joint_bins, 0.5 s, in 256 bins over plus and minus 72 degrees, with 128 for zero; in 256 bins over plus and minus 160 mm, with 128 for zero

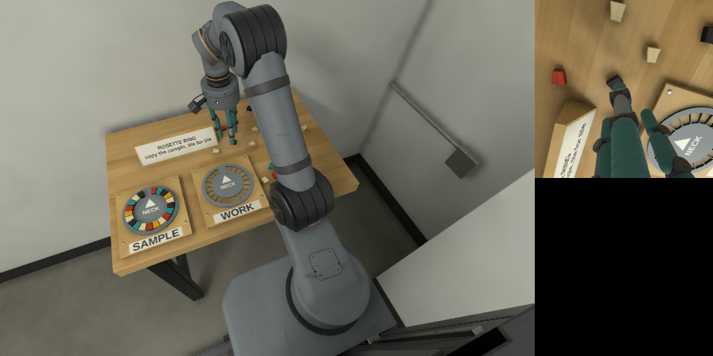R joints 4 -12 32 92 -19 67 18, 602 41 66, -2 -1 -100, -47 -88 1, 42. Torso joints 679. Base. Head -22 56. Camera 7 142 681, 52 -21 -83, -37 -93 0

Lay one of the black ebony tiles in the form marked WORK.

129 131 135 122 129 127 132 83 128 128 128 128 128 128
